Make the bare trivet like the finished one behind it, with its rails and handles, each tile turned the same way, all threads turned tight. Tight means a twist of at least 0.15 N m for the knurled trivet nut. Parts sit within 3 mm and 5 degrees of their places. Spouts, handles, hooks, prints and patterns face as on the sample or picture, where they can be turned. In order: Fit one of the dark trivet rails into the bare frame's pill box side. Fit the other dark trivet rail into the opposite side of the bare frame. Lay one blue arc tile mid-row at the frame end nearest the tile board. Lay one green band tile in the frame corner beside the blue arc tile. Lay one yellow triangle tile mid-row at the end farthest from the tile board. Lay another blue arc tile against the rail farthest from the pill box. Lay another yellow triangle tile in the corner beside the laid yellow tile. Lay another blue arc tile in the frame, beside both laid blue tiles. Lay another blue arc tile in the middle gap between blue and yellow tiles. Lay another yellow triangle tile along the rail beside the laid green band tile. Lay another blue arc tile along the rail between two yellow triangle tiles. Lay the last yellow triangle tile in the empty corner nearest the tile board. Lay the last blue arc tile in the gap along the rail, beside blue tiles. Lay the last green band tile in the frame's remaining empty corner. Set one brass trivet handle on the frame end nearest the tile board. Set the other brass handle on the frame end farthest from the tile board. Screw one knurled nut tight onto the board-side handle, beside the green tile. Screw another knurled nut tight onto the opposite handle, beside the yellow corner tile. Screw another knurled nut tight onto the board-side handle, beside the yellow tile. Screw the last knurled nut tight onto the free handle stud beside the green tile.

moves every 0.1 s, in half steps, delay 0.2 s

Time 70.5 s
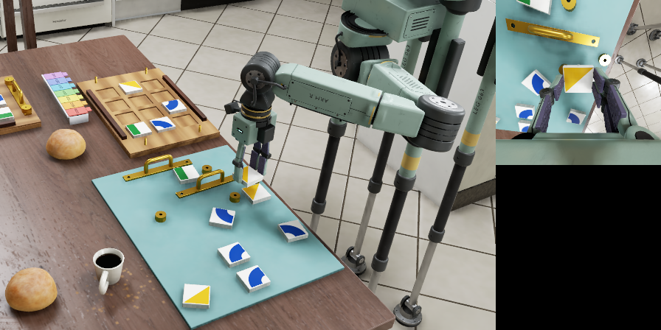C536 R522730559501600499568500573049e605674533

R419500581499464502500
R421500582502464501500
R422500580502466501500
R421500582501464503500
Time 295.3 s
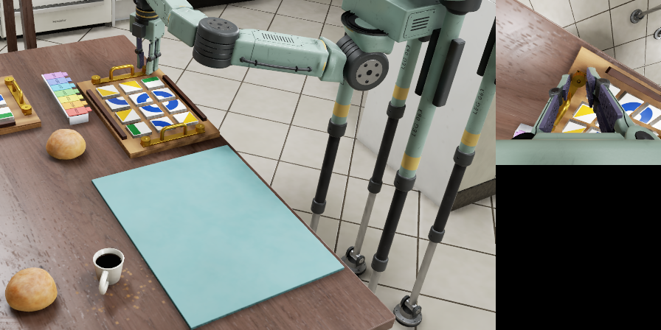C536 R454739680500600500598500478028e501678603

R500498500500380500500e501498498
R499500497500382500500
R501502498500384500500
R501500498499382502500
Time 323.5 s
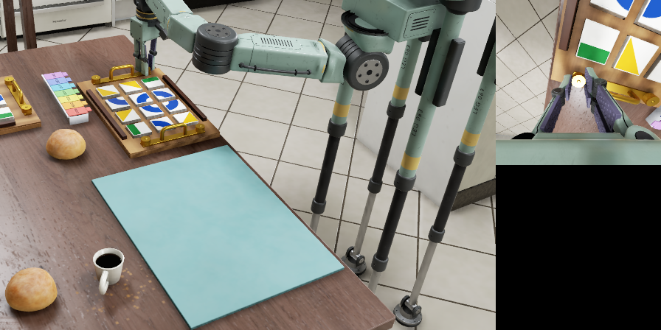C536 R454739680500600500434500425022e501682603

R500500500500416500500e500502500
R500498500500400500500
R500500500500394500500
R500500500500392500500
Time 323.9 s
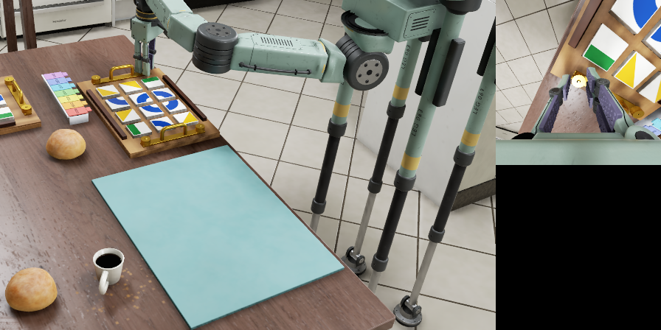C536 R454739680500600500471500404028e501682603

R500500500500392500500
R500500500500396500500
R500500500500408500500
R500500500500430500486
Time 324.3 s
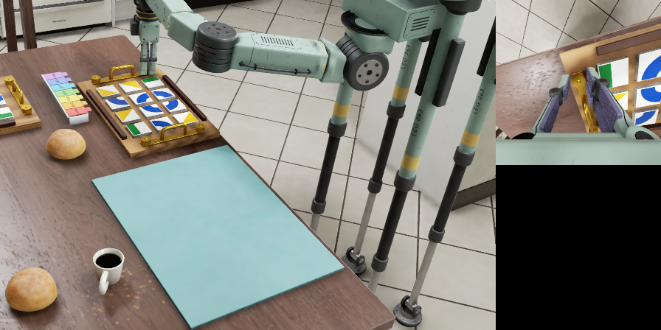C536 R454739680500600500553500415028e501681603

R498500499500486500500
R500500500500542500500
R500500500500586500500
R500500500500606500500
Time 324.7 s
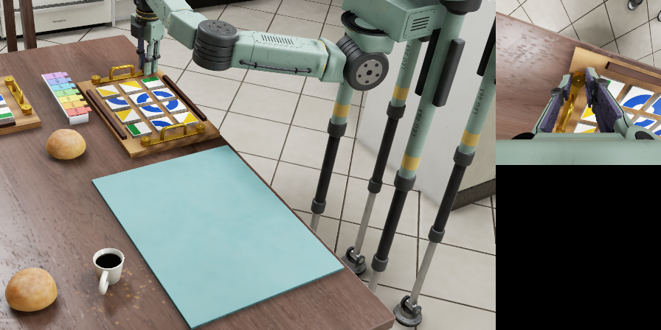C536 R454739680500600500566500425023e501680603

R500500500500600500500
R502500501500584500500
R500500500500564500500
R500500500500546500500
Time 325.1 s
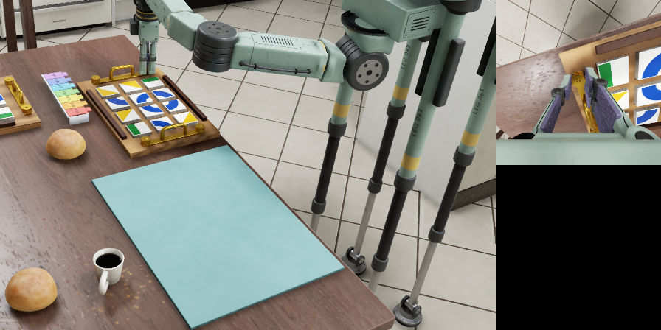C536 R454739680500600500505500400022e501681603

R500500500500530500500
R500500500500516500500
R500500500500510500500
R500500500500508500500
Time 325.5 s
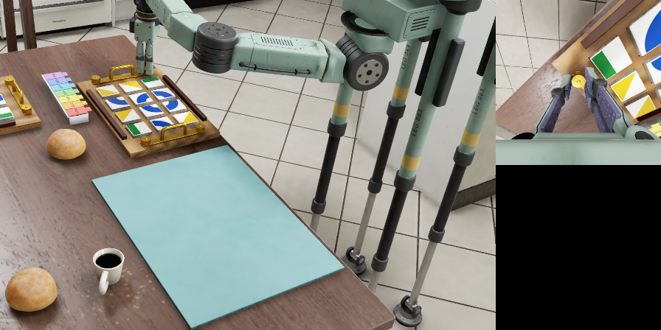C536 R454739680500600500483500401022e501682603

R500500500500508500500
R502500501500506500500
hold
hold
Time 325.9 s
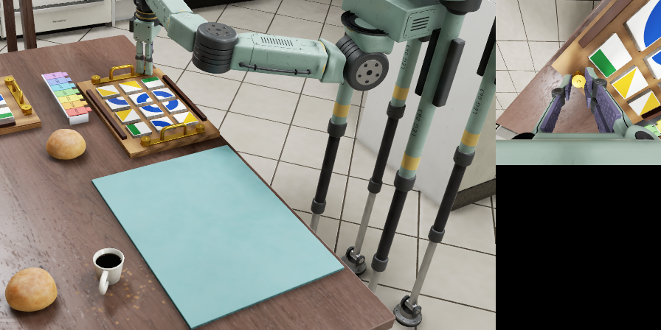C536 R454739680500600500478500402022e501682603

R500500500500516500500
R500500500500528500500
R500500500500536500500
R500500500500534500500
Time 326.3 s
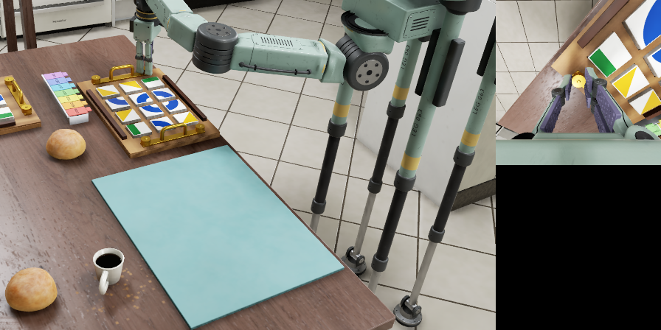C536 R454739680500600500472500404022e501682602

R500500500500524500500
hold
hold
R500500500500514500500
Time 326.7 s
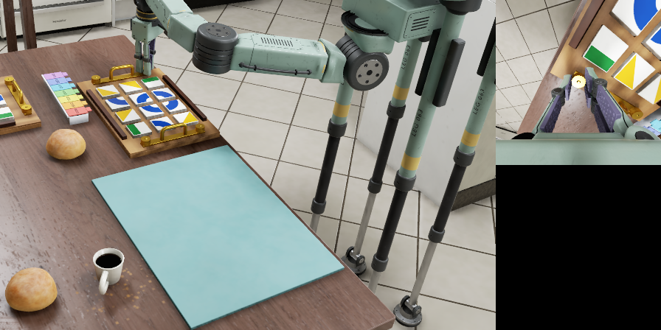C536 R454739680500600500454500411022e501682602

R500500500500528500500
R500500500500534500500
R500500500500534500500
R500500500500522500500
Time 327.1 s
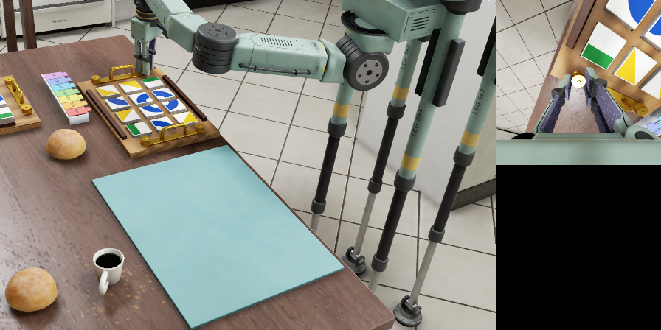C536 R454739680500600500444500417022e501682603

R500500500500510500500
hold
hold
R500500500500472500510
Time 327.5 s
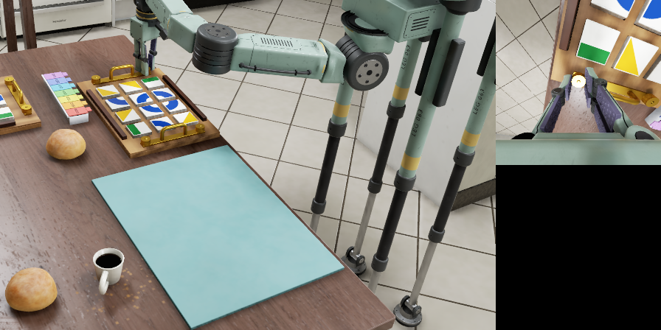C536 R454739680500600500434500425022e501682603

R500500500500442500506
R500500500500416500500e500502500
R500498500500400500500
R500500500500394500500
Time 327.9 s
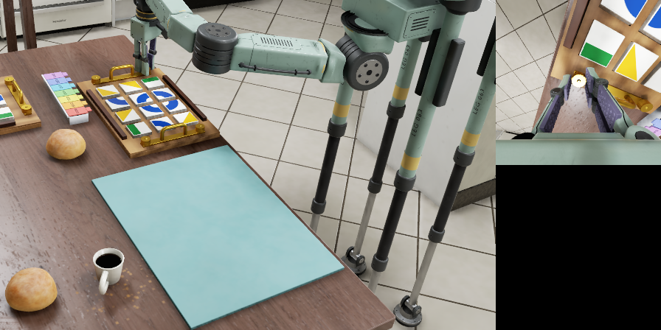C536 R454739680500600500463500407028e501682603

R500500500500394500500
R500500500500392500500
R500500500500396500500
R500500500500406500500
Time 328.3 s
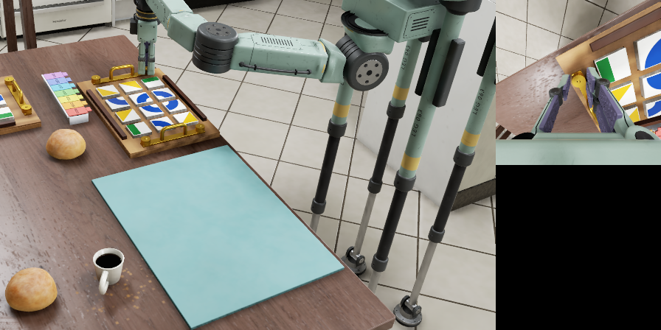C536 R454739680500600500528500404028e501681603

R500500500500430500486
R498500499500484500500
R500500500500542500500
R500500500500586500500
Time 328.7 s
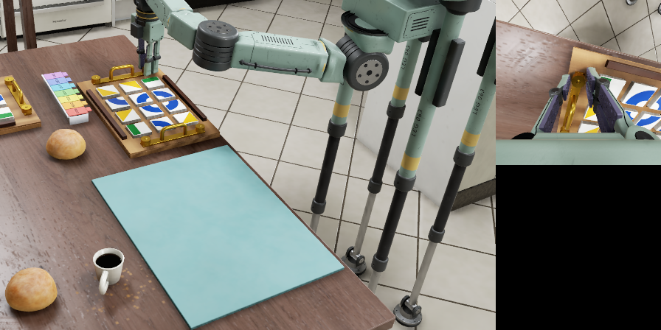C536 R454739680500600500574500433023e501680603

R500500500500606500500
R500500500500598500500
R502500501500584500500
R500500500500564500500
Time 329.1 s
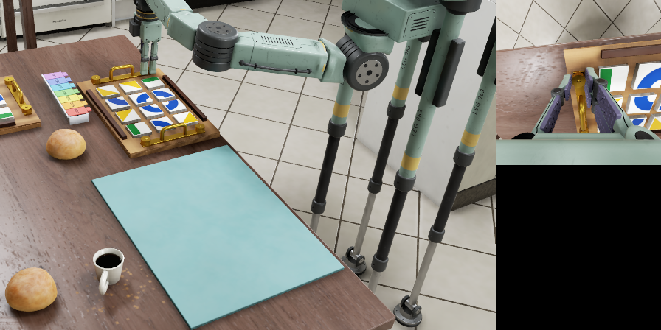C536 R454739680500600500519500402023e501681603

R498500499500548500500
R500500500500528500500
R500500500500516500500
R500500500500510500500
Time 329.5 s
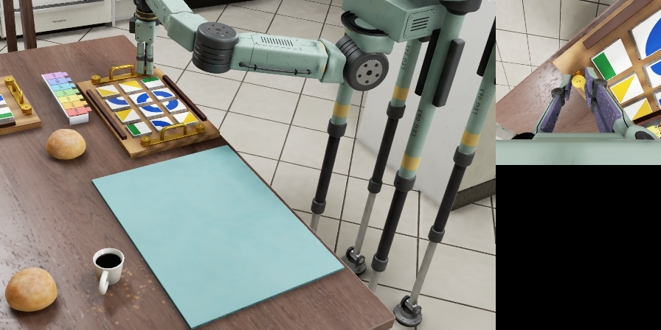C536 R454739680500600500486500401022e501682603

R500500500500508500500
R502500501500506500500
R502500501500506500490
hold
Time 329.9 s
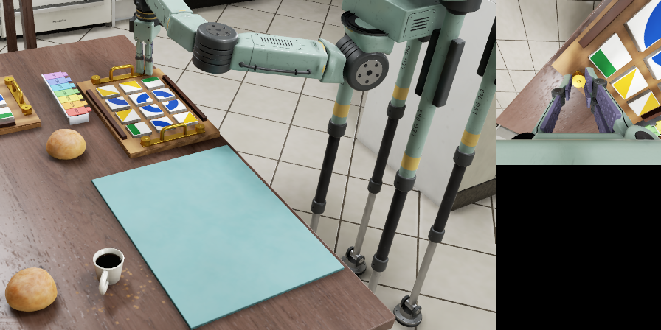C536 R454739680500600500479500402022e501682603

hold
hold
hold
R500500500500504500500
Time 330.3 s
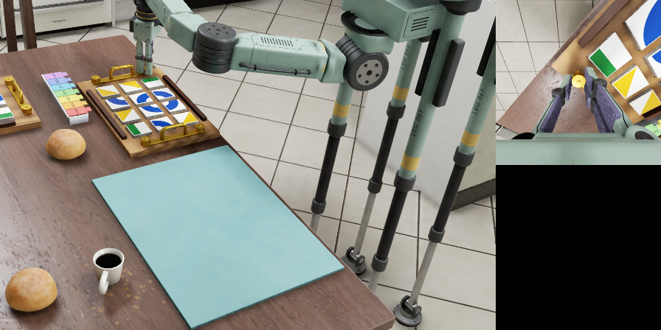C536 R454739680500600500478500403022e501682602

R500500500500506500500
hold
R500500500500504500500
R500500500500504500500
R500500500500504500500
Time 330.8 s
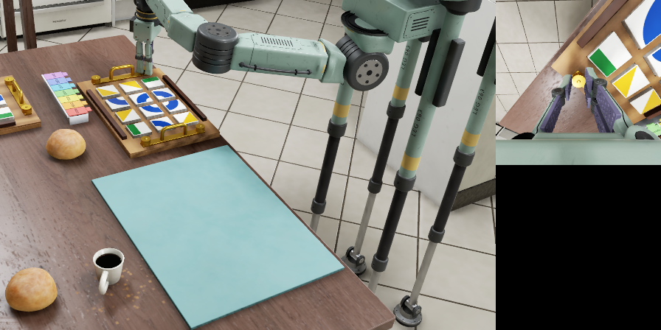C536 R454739680500600500476500403022e501682602

R500500500500504500500
hold
hold
R500500500500502500510
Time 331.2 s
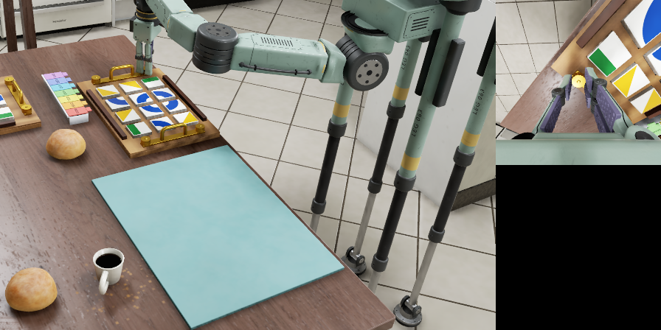C536 R454739680500600500474500403022e501682602

R500500500500502500506
hold
hold
R500494500
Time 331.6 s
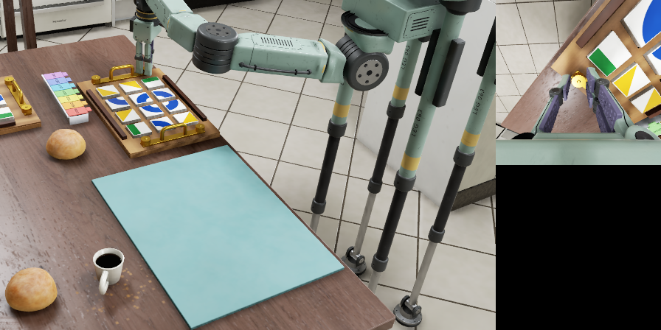C536 R454739680500600500474500404028e501682603

R500484500
R500462500
R501440503
R501418507
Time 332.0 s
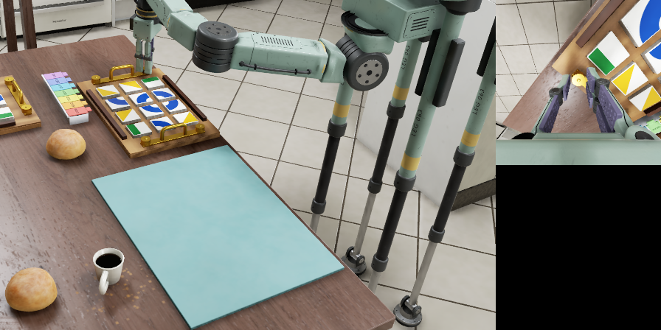C536 R454734680500600500474500404028e501680603

R502406512
R501404518500500500540
R503416525500500500540
R504444536500500500540
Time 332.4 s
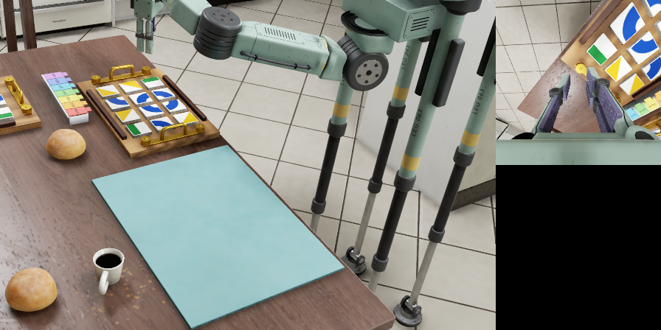C536 R455715683500600500473500404028e502671606

R506474548498500499540
R505496550498500499540
R506508539500500500540
R502510522
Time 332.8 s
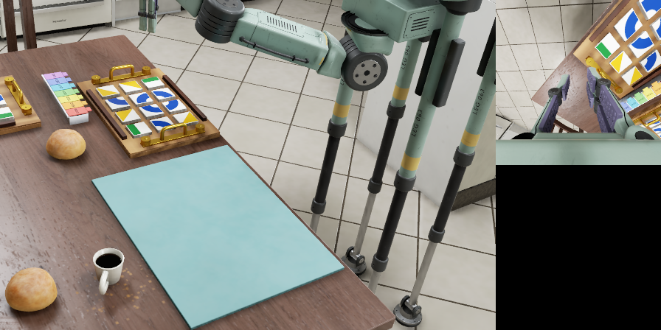C536 R456710691500600499473500404036e502667616

R502508512
hold
R500502500
hold
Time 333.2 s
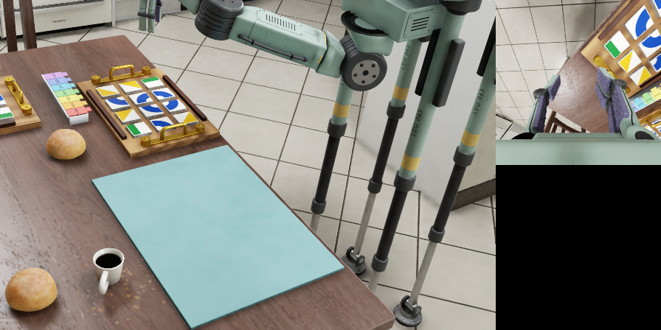C536 R456712694500600500473500404070e502668618

hold
hold
hold
hold
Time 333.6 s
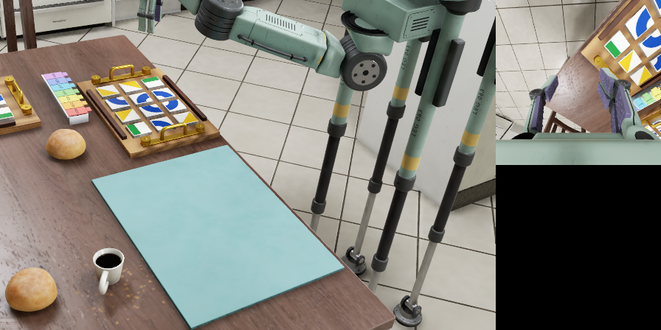C536 R456712694500600500473500404070e502668618

hold
hold
hold
hold
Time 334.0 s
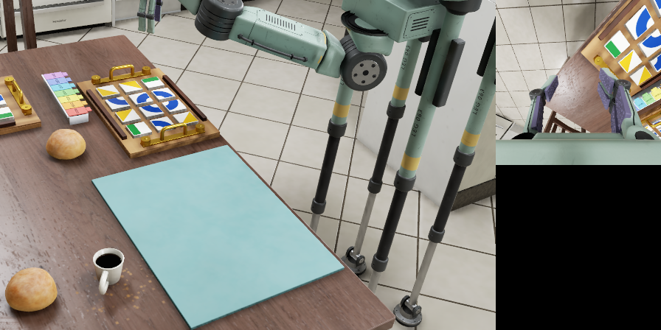C536 R456712694500600500473500404070e502668618

done
